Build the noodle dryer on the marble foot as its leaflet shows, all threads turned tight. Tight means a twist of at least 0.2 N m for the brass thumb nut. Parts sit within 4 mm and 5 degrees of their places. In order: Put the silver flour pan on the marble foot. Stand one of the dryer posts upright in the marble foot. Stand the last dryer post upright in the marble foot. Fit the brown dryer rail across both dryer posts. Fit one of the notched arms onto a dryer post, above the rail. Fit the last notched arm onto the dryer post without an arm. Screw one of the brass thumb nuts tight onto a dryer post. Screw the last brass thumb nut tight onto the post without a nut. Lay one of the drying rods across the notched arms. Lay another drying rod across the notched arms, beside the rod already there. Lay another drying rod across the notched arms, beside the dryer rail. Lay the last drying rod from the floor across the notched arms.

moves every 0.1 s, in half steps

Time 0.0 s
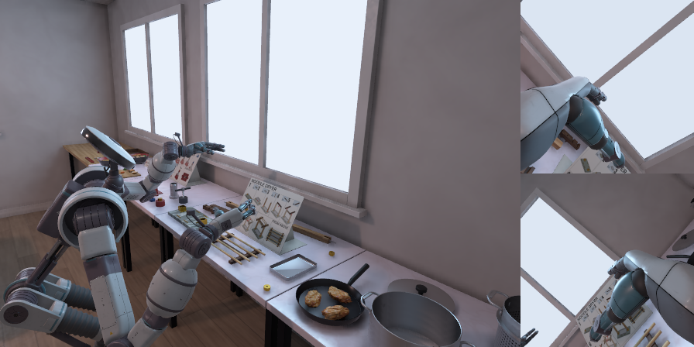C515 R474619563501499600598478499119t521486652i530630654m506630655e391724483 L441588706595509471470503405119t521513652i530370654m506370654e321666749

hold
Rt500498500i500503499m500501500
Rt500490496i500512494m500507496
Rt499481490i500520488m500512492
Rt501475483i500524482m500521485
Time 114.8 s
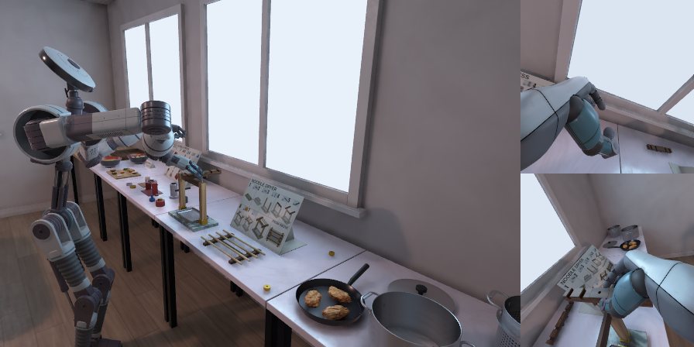C515 R419616679562564546561496421022t522538652i529580654m506581654e397534581 L366591822570557457447500415028t525475633i525408635m509445593e223621783

R500520498
R500526500
R500530500
R500530500
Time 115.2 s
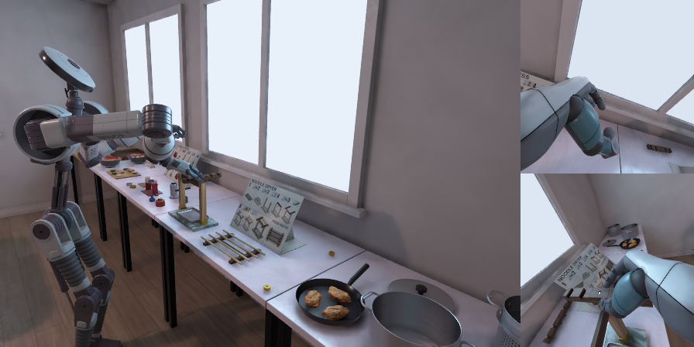C515 R419622678562563546561496421022t522538652i529580654m506581654e397538582 L366591822570557457447500415028t525475633i525408635m509445593e223621783

R500524500
R500518500
R500508500
hold
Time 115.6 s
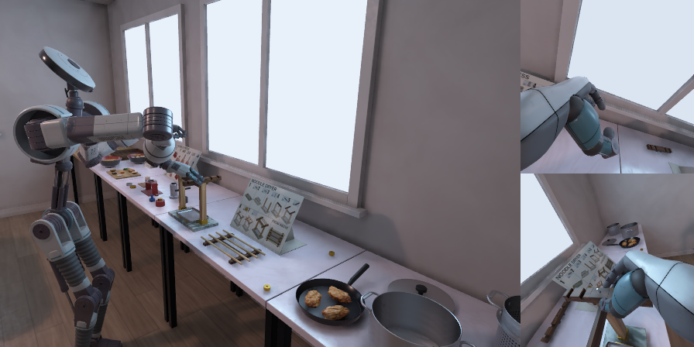C515 R419625678562563546561496421022t522538652i529580654m506581654e398540583 L366591822570557457447500415028t525475633i525408635m509445593e223621783

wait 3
Lt500501501i500499502m500500501
Lt500506510i500491511m499499514
Lt499519518i501477518m498486539
Lt501530518i503470515m497450556
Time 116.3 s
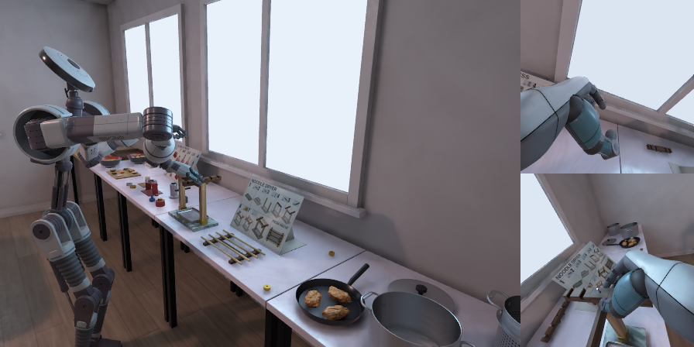C515 R419625678562564546562496421022t522538652i529580654m506581654e398540583 L366591822570557457447500415040t525482643i524398647m508445609e223621783

Lt498531509i505476507m498434547
Lt499519502m499445523
Lt497508499m500471503
Lt498504499i501496499m500485499
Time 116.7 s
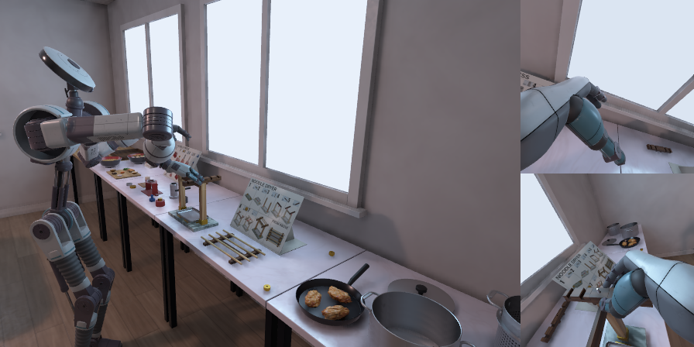C515 R419625678562564546562496421022t522538652i529580654m506581654e398540583 L366591822570557457447500415115t523511653i529374654m506379655e223621783

hold
Lm500494500
hold
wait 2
Rt501518494i501487496m500492497 L510494495500500502500t500493501i500507501m500503500
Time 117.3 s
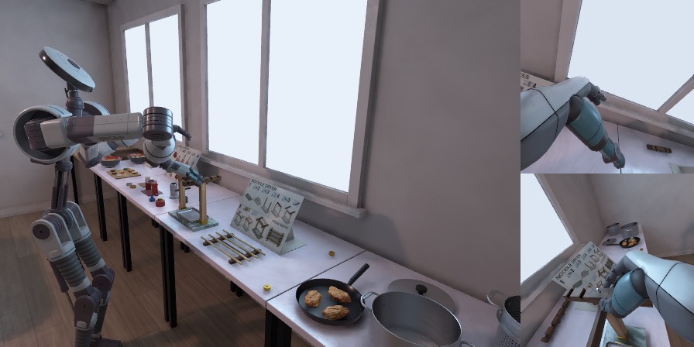C515 R419625678562564546562496421022t522538652i529580654m506581654e398540583 L366591822570557457447500415119t521514652i530370653m506370654e223621783

R498500500t500505499i500496499m500498499 L521486490502500504500t500490501i500510501m500506500
Rt500499500i500501500m500501500 L542480480505500508500t500487501i500512501m500509500
R500498498 L561480470505500510500t500489500i500511500m500510500
R500498498i500501500m500501500 L582484457505500510500t500489500i500511500m500511500
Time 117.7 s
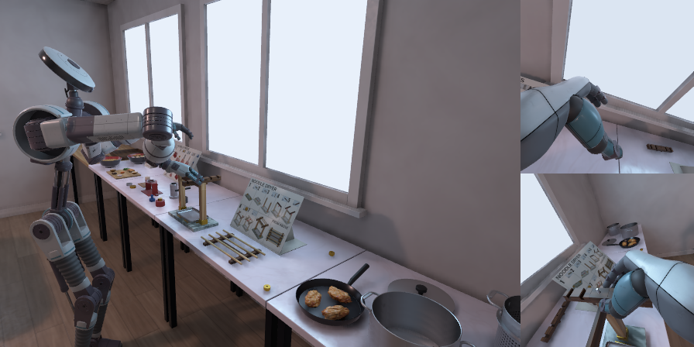C515 R419625678562564546561496421026t522536653i529582654m506582654e398540583 L374588818567561458447500415099t522500653i529384654m506379654e228615790

R500496498t500500499i500501500m500501500 L595492450505500510500t500489500i500511500m500511500
R493488495t500497500i500503500m500503500 L601502445505502508500t500489500i500511500m500511500e560440556
R487476489t500491500i500509500m500508500 L601512443505504506500t500488500i500511500m500511500e560438552
R478460480t500489501m500508501 L597524442504504504500t500488500i500511500m500511500e561440546
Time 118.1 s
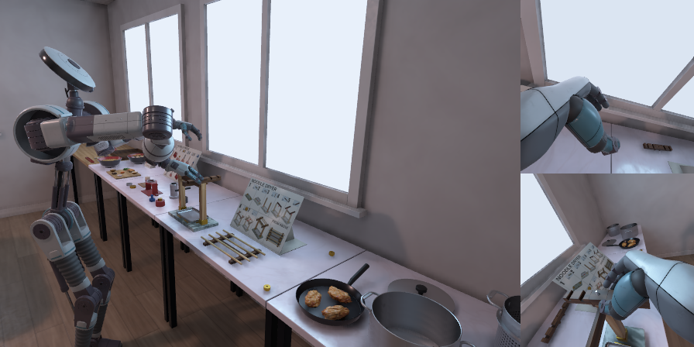C515 R418622677562563546561496421032t521533652i529586654m506586654e397539581 L394588807563566459446499416072t522487653i529398654m506392654e240603801

R475450472500500502500e491456475 L595530442504504504500t500489500i501510500m500512500
R486436461498502504500e481416474 L593534444504504504500i501505500m500512500
R499426452495506507500t500499500i500500501e472398465 L593538444504504502500t500499500i500504500m500505500
R518430440493508509500e468414439 L589548445502506502500t500499500m500504500
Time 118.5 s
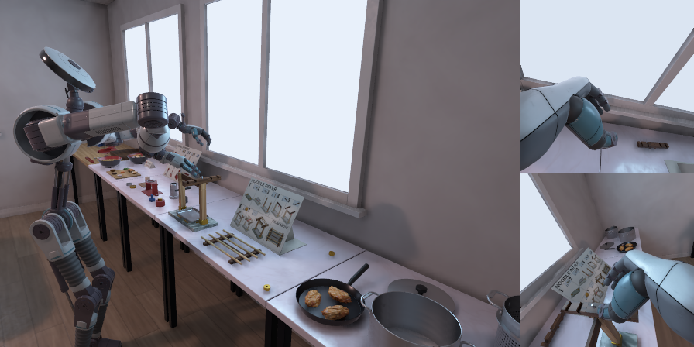C515 R414610670562565544560497420046t521525653i529592654m505591655e394524576 L413595795559569459443500418051t522477653i530406654m506406654e254589809

R533434428493508511500 L585554445502508502500i500502500m500501500
R544442417493508509500 L573554452502508500500t500491499i500506499m500503499
R547448409493506507500 L560550460502508500500t500499500i500500501m500501500
R545454405495504507500 L539538472502508500500t500495500i500503500m500502500
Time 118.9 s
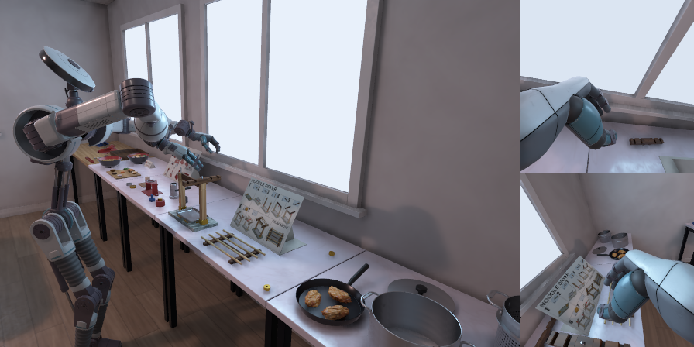C515 R421599656560571538556496417046t521525653i529591655m505591655e386514557 L427605786557570457439501421044t522474653i530411654m506407654e268569815

R540456403 L522524484t500503501i500497501m500500501
R536460400498502502500e446500381 L507514493500502498500i500498500
R534462398498502502500e440504382
R533466394500500502500e430504385
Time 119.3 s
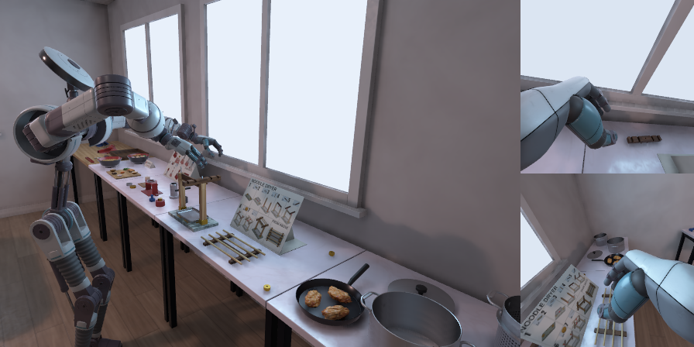C515 R430590633558574535555496417046t521525653i529591655m505591655e375512533 L431610783556570456437502423047t522475654i530408655m506408655e273562816

R533466394e422502387
R527474391502498500500e418516392
R523472391502498500500e413520394
R519476389502496500500e405528393
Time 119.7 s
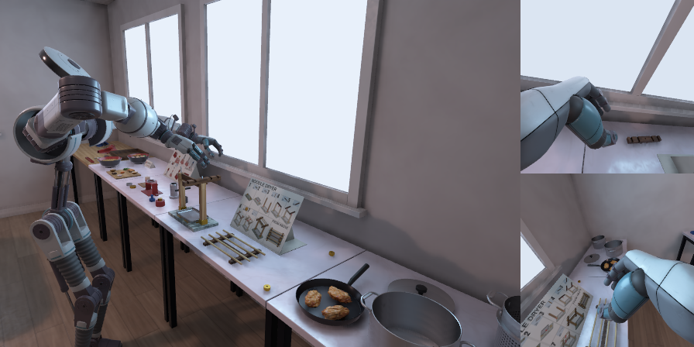C515 R436584611557574537556498417046t521525653i529591655m505591655e358514510 L431609783556570456437502423048t522476654i530408655m506408655e272562816

R517476388502496498500e399538396
R514480386504494498500e393548402
R510484386504494498500e392558411
R506486385506494495500e387574415
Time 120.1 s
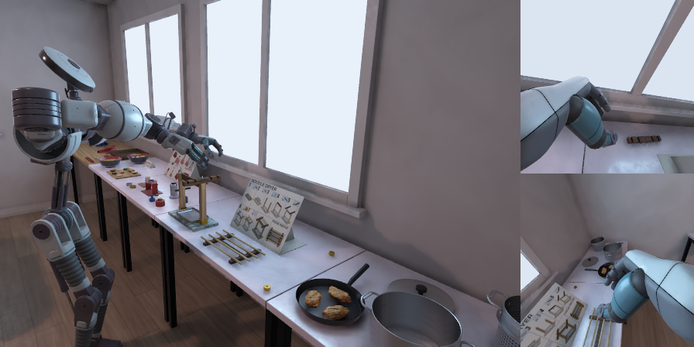C515 R439580588556572540560499420046t521525653i529591655m505591655e337523490 L431609783556570456437502423048t522476654i530408655m506408655e272562816

R500488383505494493500 L500500500
R494494384507492493500
R488504387507490493500
R481512389509488491500
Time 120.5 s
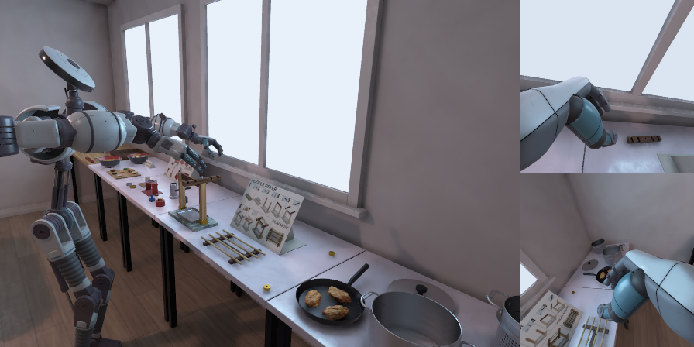C515 R438578565556568547564500423046t521525653i529591655m505591655e312541476 L431609783556570456437502423048t522476654i530408655m506408655e272561816

R473522394511486489500
R470530409511484489500
R472534426511486489500
R479528452509490491500
